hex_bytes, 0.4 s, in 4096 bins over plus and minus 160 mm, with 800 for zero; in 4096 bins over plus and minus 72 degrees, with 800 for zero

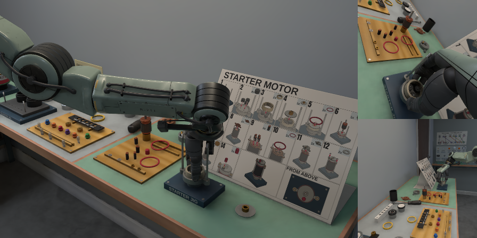R 37 513 801, -2 100 0, 0 0 100, 41, tips 20 25 148, 31 85 150, 8 86 149, -13 52 67. Base. Camera 580, 0 42 91, 100 1 0

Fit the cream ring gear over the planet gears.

8017FF805800800800A017F976081A80C85480D801853811800800800800800800
